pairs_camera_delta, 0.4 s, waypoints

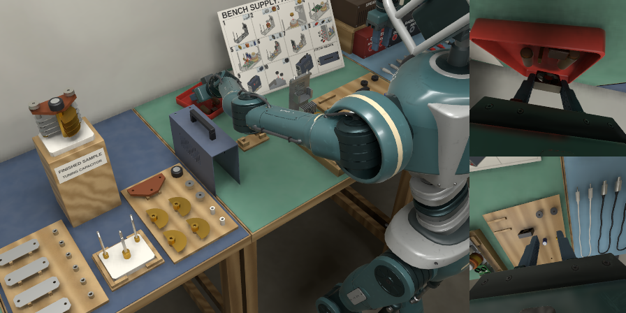R 463 -356 1629, 4 74 67, 83 -40 40, 35. L -111 -205 1685, -42 4 91, -82 41 -40, 49. Base. Camera 1001, -4 -74 -67

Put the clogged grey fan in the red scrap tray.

R: position x=+0 y=+0 z=+0 | L: position x=+0 y=+3 z=+3 grip=-10
